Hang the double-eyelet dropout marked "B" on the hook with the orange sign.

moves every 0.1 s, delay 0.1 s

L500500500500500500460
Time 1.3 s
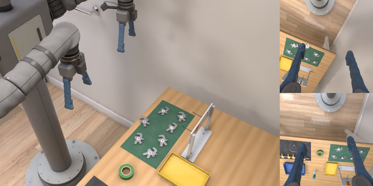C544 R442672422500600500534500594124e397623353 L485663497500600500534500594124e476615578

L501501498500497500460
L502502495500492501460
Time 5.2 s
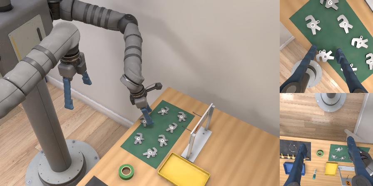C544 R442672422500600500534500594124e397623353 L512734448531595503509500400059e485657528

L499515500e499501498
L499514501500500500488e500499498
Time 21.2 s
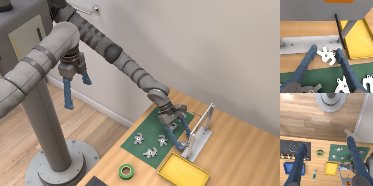C544 R442672422500600500534500594124e397623353 L552738412551569448427502431058e468688512

hold
hold
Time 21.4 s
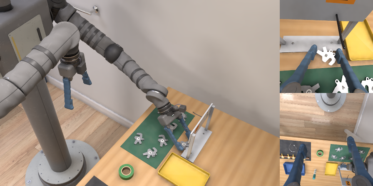C544 R442672422500600500534500594124e397623353 L552738412551569449428502430058e468688512

L500500500500500500517
hold
hold
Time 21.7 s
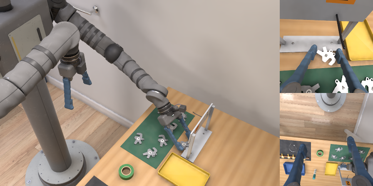C544 R442672422500600500534500594124e397623353 L552738412551569449428502430058e468688512

hold
hold
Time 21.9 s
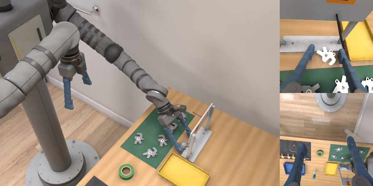C544 R442672422500600500534500594124e397623353 L552738412551569449428502430075e468688512

L499499500501505500500
L498498500503512500500e511487505
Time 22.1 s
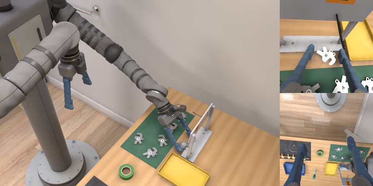C544 R442672422500600500534500594124e397623353 L552738412551569449428502430075e468688513

L498497500505518500500e514481506
L497497500506521501500
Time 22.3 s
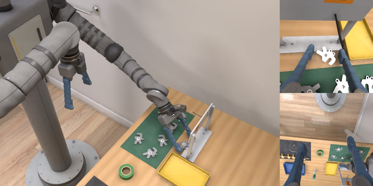C544 R442672422500600500534500594124e397623353 L551738412548570446423503436075e471685514

L496499500506523501500
L496501501506523501500
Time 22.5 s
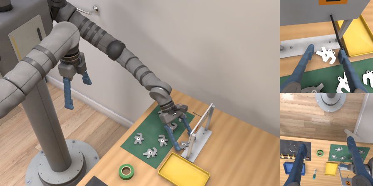C544 R442672422500600500534500594124e397623353 L551738412541572444416505446075e473682513

L497503501504518501500
L497504500503512501500
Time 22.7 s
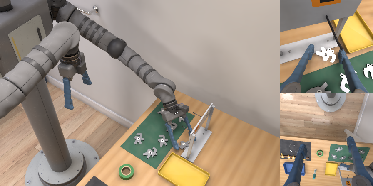C544 R442672422500600500534500594124e397623353 L550738412533574441410506458075e473679512

hold
hold
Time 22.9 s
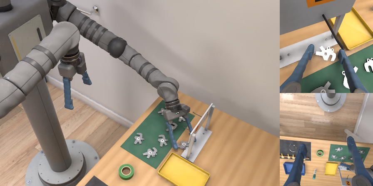C544 R442672422500600500534500594124e397623353 L550739413529575440407506464075e473678510

L500501500500501500500
L500501500500500500486
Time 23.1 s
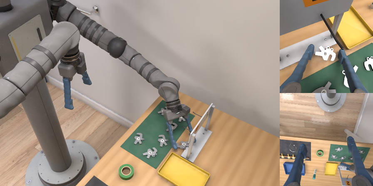C544 R442672422500600500534500594124e397623353 L550739412528575440407506465075e473678510

hold
hold
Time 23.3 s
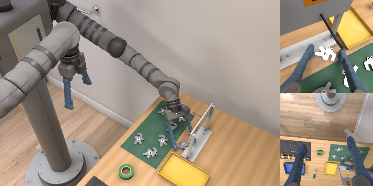C544 R442672422500600500534500594124e397623353 L550739412528575440407506465075e473678510

hold
hold
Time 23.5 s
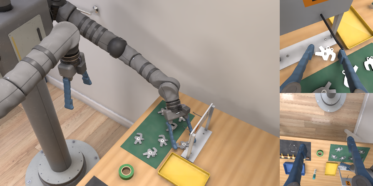C544 R442672422500600500534500594124e397623353 L550739412528575440407506465063e473678510

hold
hold
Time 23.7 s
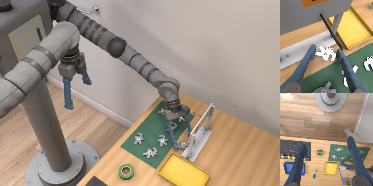C544 R442672422500600500534500594124e397623353 L550739412528575440407506465063e473678510

L501501501500498500500
L501500501499495500500
L502500501499490500500
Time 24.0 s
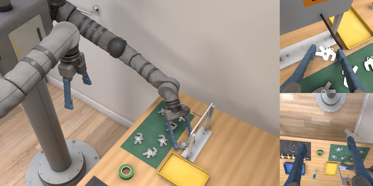C544 R442672422500600500534500594124e397623353 L550739412529575441407506463063e473678511

L502500500498485501500
L502500500498480501500
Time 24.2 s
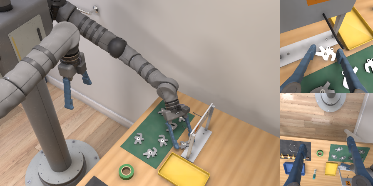C544 R442672422500600500534500594124e397623353 L550739413533575442410506456063e473679512

L502501500497478501500
L502501501497477500500e498505502
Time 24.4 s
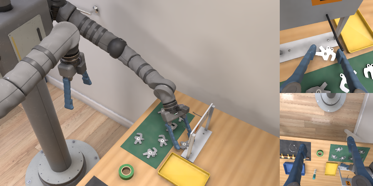C544 R442672422500600500534500594124e397623353 L551738413540574446417505445062e473681513

L503502501496477500500e499502500
L503502501496479500500e501498499
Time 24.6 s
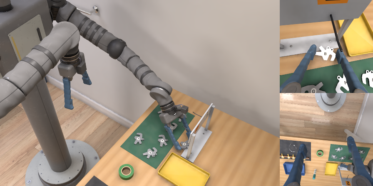C544 R442672422500600500534500594124e397623353 L551738413547573450424504435061e473681513

L502502501496482500500e501496497
L501502500497488500500e501496497
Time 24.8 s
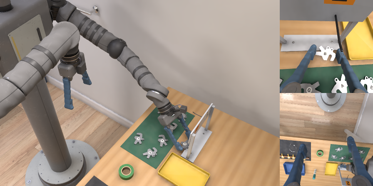C544 R442672422500600500534500594124e397623353 L551738413552572454432502426061e473681513

hold
hold
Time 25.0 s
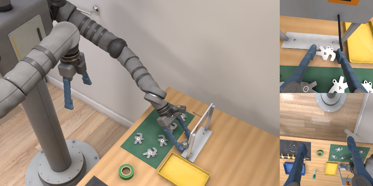C544 R442672422500600500534500594124e397623353 L552738413555571456436501423061e473680512

hold
hold
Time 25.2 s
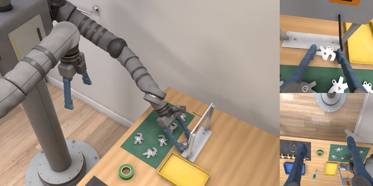C544 R442672422500600500534500594124e397623353 L552738413555571456437501423061e473680512

L500500500500500500500
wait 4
L500500500500500500513
hold
hold
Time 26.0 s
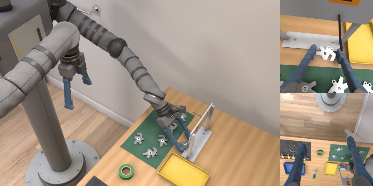C544 R442672422500600500534500594124e397623353 L552738413555571456437502423061e473680512

hold
L500500500500500501500
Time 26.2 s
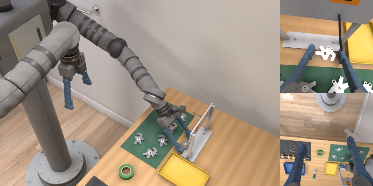C544 R442672422500600500534500594124e397623353 L552738413555571456437502423074e473680512

L501501500502499504500
L502502499505498508500e503479481
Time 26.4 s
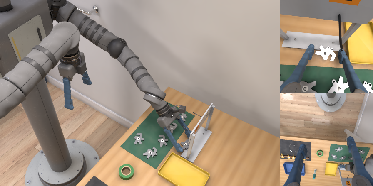C544 R442672422500600500534500594124e397623353 L552739413555571456437501423074e473680512

L502503499507498510500e502473473
L502502500507498510500e500474471
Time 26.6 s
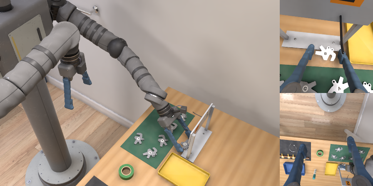C544 R442672422500600500534500594124e397623353 L552739413552575459437500422074e474675508

L501502501505499507500e498482479
L500503500e499490488
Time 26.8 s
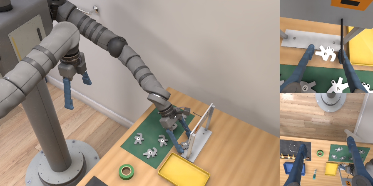C544 R442672422500600500534500594124e397623353 L552740413548579462438500421074e473672504

hold
hold
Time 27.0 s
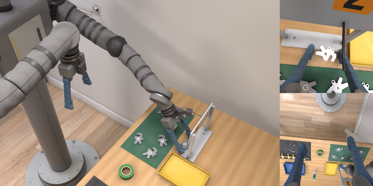C544 R442672422500600500534500594124e397623353 L552740413546581464438500421074e473671502

hold
L499502500500500500490
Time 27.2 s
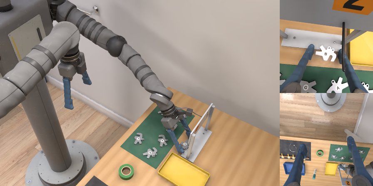C544 R442672422500600500534500594124e397623353 L552740413546581464438500421074e474671502

L499502500500500500490
L499502500500500500490
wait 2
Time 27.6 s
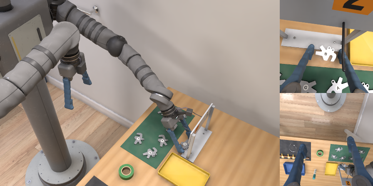C544 R442672422500600500534500594124e397623353 L552740413546581464438500421072e474671503

L500502500500500500493
hold
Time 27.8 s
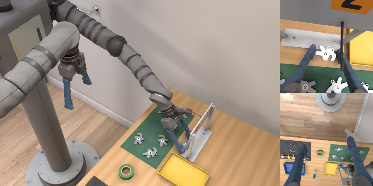C544 R442672422500600500534500594124e397623353 L552740413546581464438500421064e474671503

hold
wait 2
L499499500498501500500
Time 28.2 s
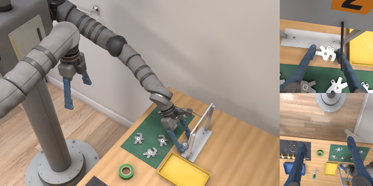C544 R442672422500600500534500594124e397623353 L552740413546581464438500421063e474671503

L497496500496503499500
L494491500492506498500
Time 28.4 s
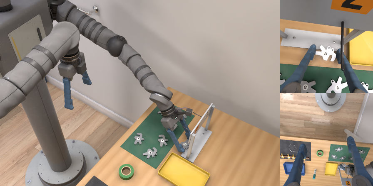C544 R442672422500600500534500594124e397623353 L552739413546580462437499422063e474671504

L490487499489509497500
L486483499484513496500
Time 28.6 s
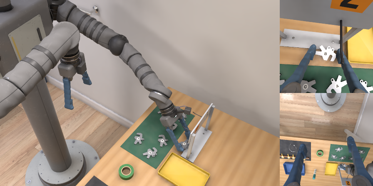C544 R442672422500600500534500594124e397623353 L550737413546577456434496425063e476673511

L482480499480517495500
L480477501477519495500
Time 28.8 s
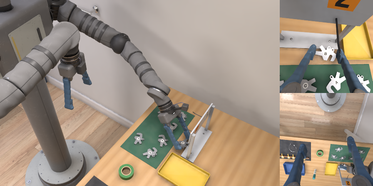C544 R442672421500600500534500594124e397623353 L548735412544571445428491431063e477677519

L478476502475519495500
L477475503474518497500
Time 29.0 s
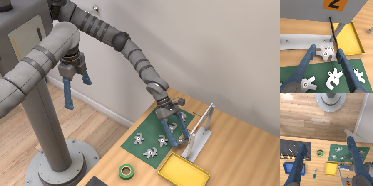C544 R442672422500600500534500594124e397623353 L544731412539562431420485441063e477681529

L477476505473517498500
L478476508472515499500
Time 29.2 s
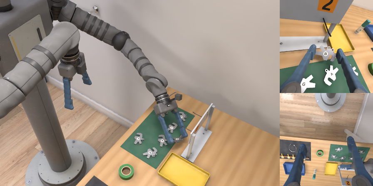C544 R442672422500600500534500594124e397623353 L540727413532550420415478453063e475684536

L479477511471511501500
L483479514471503503500
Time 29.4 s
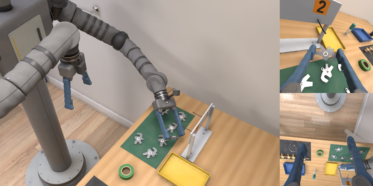C544 R442672422500600500534500594124e397623353 L536723414525537411412471463063e472689541

L488482516473494506500
L494488515477485508500
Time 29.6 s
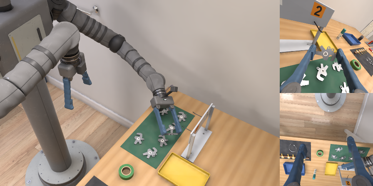C544 R442672422500600500534500594124e397623353 L534720417525523406413463468063e467697544

L499492512481480509500
L501494507486480508500e503494519
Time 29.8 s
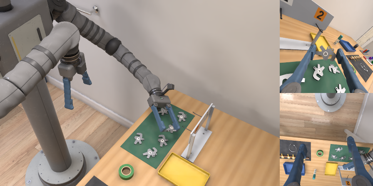C544 R442672422500600500534500594124e397623353 L533719419534514407419455463063e462702547

L501495504489483506500e523471517
L502497505492485505500e528465512
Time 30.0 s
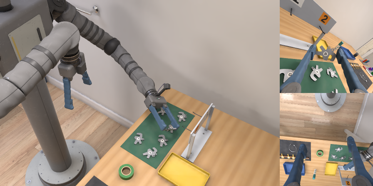C544 R442672422500600500534500594124e397623353 L533717419544509410425449458063e465698550

L504499506493484505500
L506499506492481506500
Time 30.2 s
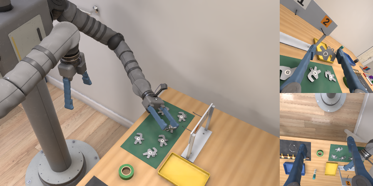C544 R442672422500600500534500594124e397623353 L534717420551506414430445455063e468694551

L507499504491476507500
L506499502490473507500
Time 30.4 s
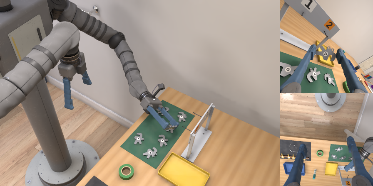C544 R442672422500600500534500594124e397623353 L535717421561504421438439450063e468695550

L506500502490472507500
L506500501490471506500
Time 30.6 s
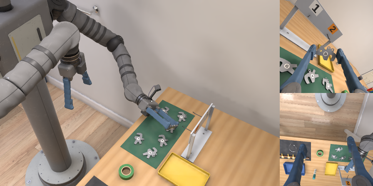C544 R442672422500600500534500594124e397623353 L536717422572503431449434445063e465699545

L506499501490472506500
L506499500491473505500
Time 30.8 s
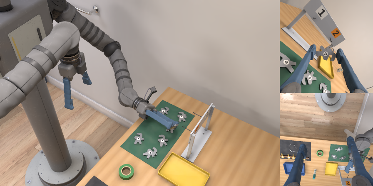C544 R442672422500600500534500594124e397623353 L537717422582502443461429441063e460704538

L505499501492476505500
L504499501493480504500
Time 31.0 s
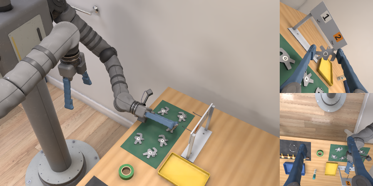C544 R442672422500600500534500594124e397623353 L538717422589502455471425440063e455708530

L502500501494483503500
L502500500495487502500
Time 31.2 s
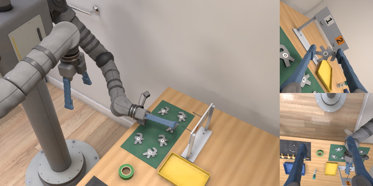C544 R442672422500600500534500594124e397623353 L538716422593502465479423440063e452710524

L501501499497491501500
hold
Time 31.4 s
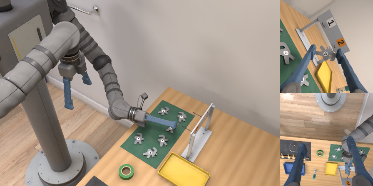C544 R442672422500600500534500594124e397623353 L539717422596502470484421441063e449711520

hold
hold
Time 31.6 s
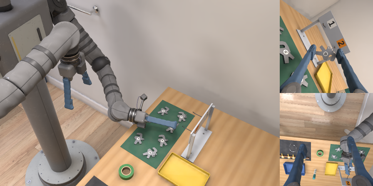C544 R442672422500600500534500594124e397623353 L539717422596502472485421441063e449711519

L501496499499500500500
L502493498
